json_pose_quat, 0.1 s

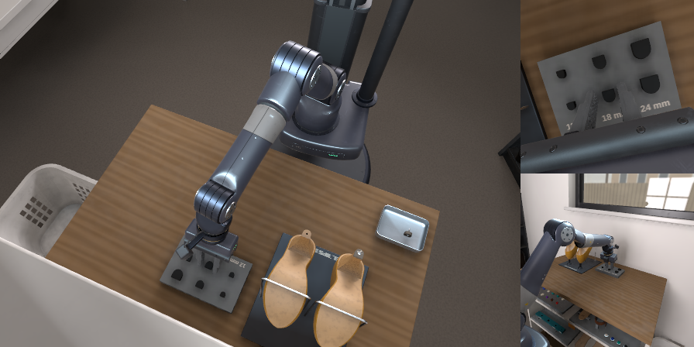R 679 -169 41, 34 -6 -94, -15 -99 0, 31. Base. Camera 891 -4 978, -45 -10 -89, -25 97 2
{"arm": {"position": [0.679, -0.169, 0.041], "rotation": [0.015, 0.982, -0.076, 0.173], "gripper": 0.031}, "base": [0.000, 0.000, 0.000]}

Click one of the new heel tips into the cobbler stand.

{"arm": {"position": [0.678, -0.169, 0.035]}}
